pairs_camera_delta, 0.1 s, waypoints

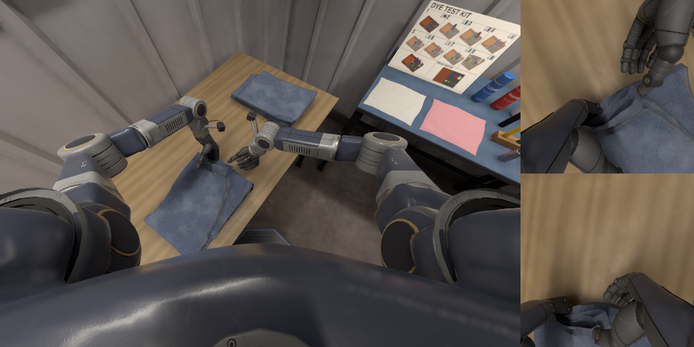R -104 -52 726, -83 38 40, 43 -2 90, 49, tips 15 15 124, 21 79 126, 4 79 125, -13 79 122, -28 81 110. L -221 -35 729, -24 95 22, -34 13 -93, 96, tips 15 12 123, 21 -98 126, 4 -106 126, -13 -107 121, -28 -105 102. Base. Head 0 66. Camera 1537, 0 -41 -91

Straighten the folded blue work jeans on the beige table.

R: position x=-10 y=-3 z=+0 rotation rx=+0.3 ry=+0.2 rz=+2.1 grip=-1 thumb thumb_x=+0 thumb_y=-1 thumb_z=+0 index index_x=+0 index_y=+0 index_z=+0 middle middle_x=+0 middle_y=+0 middle_z=+0 ring ring_x=+0 ring_y=-1 ring_z=+0 little little_x=+0 little_y=+0 little_z=+0 | L: position x=+1 y=+0 z=+0 rotation rx=+0.2 ry=+0.2 rz=+0.2 thumb thumb_x=+0 thumb_y=+0 thumb_z=+0 index index_x=-1 index_y=+0 index_z=+0 middle middle_x=+0 middle_y=+0 middle_z=+0 ring ring_x=+0 ring_y=+0 ring_z=+0 little little_x=+0 little_y=+0 little_z=+0 | base forward=+0 left=+0 turn_left=+0.0 | head pan=-0.4 tilt=-0.7
